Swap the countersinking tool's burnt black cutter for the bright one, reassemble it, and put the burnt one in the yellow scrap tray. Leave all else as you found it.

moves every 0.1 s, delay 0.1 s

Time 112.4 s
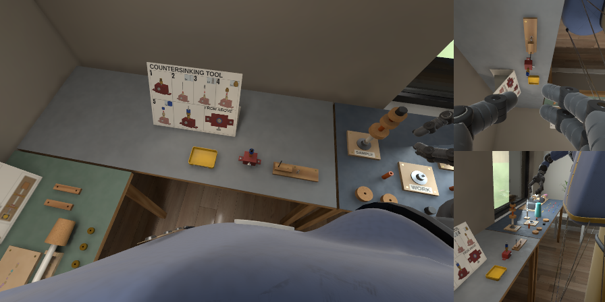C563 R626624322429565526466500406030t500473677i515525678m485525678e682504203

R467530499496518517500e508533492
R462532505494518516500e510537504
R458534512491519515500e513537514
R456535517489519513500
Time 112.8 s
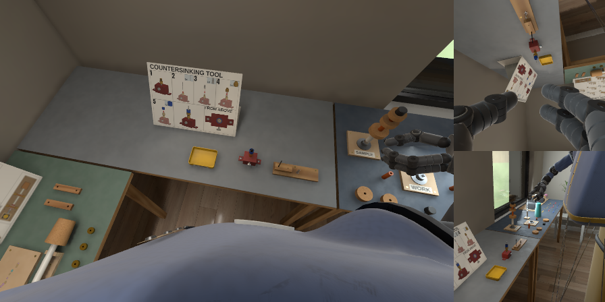C563 R611637324424550540445481419030t500473677i515526678m485526678e686518204

R454535522487518511500
R452536526484517509500
R451536528482515507500
R449535529480514505500
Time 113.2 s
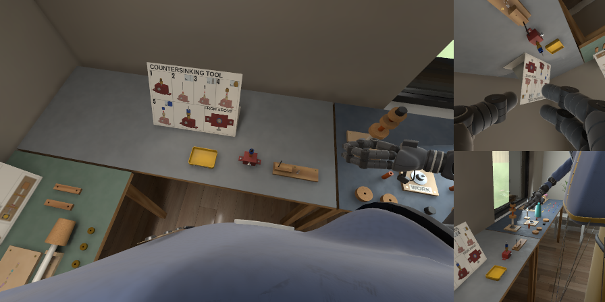C563 R592653335427549547432456441030t500473677i515526678m485526678e692533223

R447534529478513502500
R446531526478511500500
R447527523479510498500
R450522521480509497500
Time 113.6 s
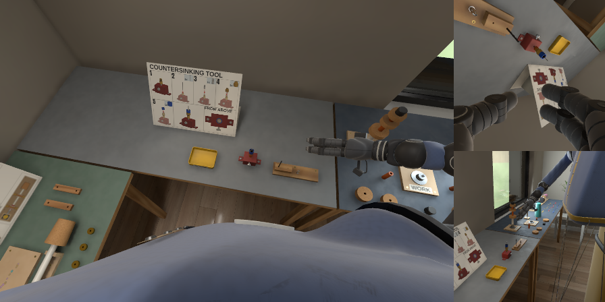C563 R570667346433562541426440470030t500473677i515526678m485526678e694548253

R451518517481508495500
R453514514482507494500e484527569
R454511512483507493500e480523571
R458507511485506491500e477517571
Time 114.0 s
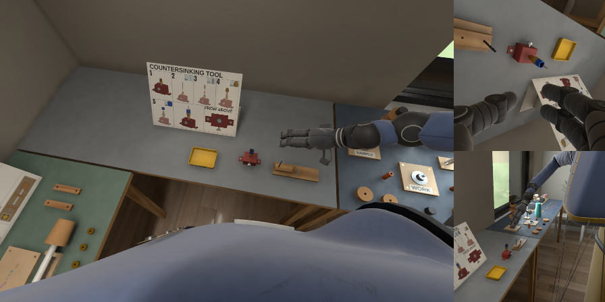C563 R551674352442575530420440495030t500473677i515526678m485526678e688560282

R460505508486506490500e473514571
R464502507487506490500e468509570
R468501505488506488500
R472500503489506487500
